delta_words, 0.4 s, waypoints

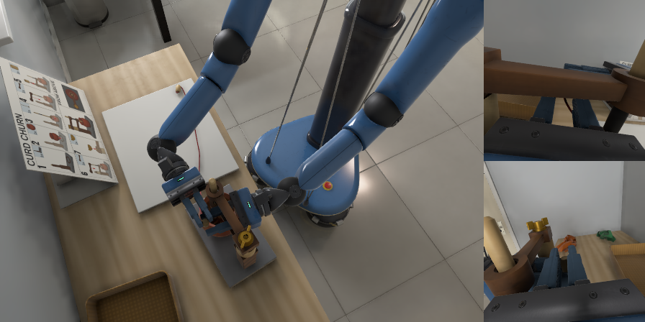R -103 797 235, 53 0 -85, -85 0 -53, 16. L -95 829 232, -93 0 -37, -37 0 93, 30. Base. Camera 1054, -1 90 44, 100 2 0

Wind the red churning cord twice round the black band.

R right 0 close 16 L right 0 tipaway 0 close 30 B500500500
